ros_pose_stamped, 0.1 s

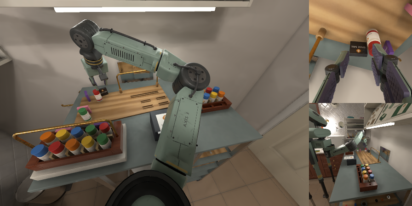R 733 205 128, 33 23 -92, -52 85 2, 39. Base. Head -8 43. Camera 238 -11 420, 72 -10 -68, -13 -99 0
pose: {position: {x: 0.7327, y: 0.2052, z: 0.1279}, orientation: {x: -0.261, y: 0.943, z: 0.066, w: 0.195}}
gripper: {position: 0.0389}
base: {forward: 0.0000, left: 0.0000, turn_left: 0.000}
head: {pan: -0.134, tilt: 0.752}

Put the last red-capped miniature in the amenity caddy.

pose: {position: {x: 0.7374, y: 0.2391, z: 0.1258}, orientation: {x: -0.285, y: 0.933, z: 0.066, w: 0.208}}
base: {forward: 0.0000, left: -0.0001, turn_left: 0.000}
